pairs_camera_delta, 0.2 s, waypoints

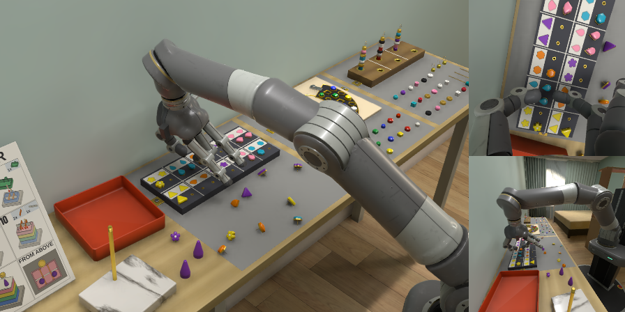R -103 2 1484, 11 68 73, 84 33 -44, 19, tips 0 -22 158, 30 124 157, 0 21 160, -30 124 157. Base. Camera 939, 5 -80 -59

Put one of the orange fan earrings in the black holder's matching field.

position x=+1 y=+6 z=+6 grip=+1 thumb thumb_x=+0 thumb_y=+0 thumb_z=+0 middle middle_x=+0 middle_y=+0 middle_z=+0 ring ring_x=+0 ring_y=+0 ring_z=+1 | base forward=+0 left=+0 turn_left=+0.0
